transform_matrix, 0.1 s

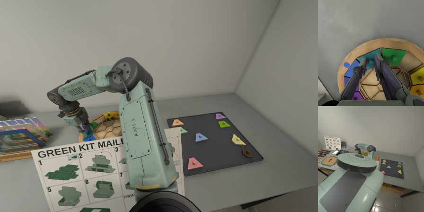R 577 459 841, 0 0 -100, 100 5 0, 21. Base. Camera 240 11 1349, 76 10 -64, 12 -99 0
matrix: -0.047 0.999 0.001 0.577 0.999 0.047 -0.001 0.459 -0.001 0.001 -1.000 0.841; gripper: 0.021
base: 0.000 0.000 0.000

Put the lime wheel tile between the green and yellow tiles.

matrix: -0.047 0.999 0.002 0.577 0.999 0.047 0.000 0.454 -0.001 0.002 -1.000 0.861; gripper: 0.033
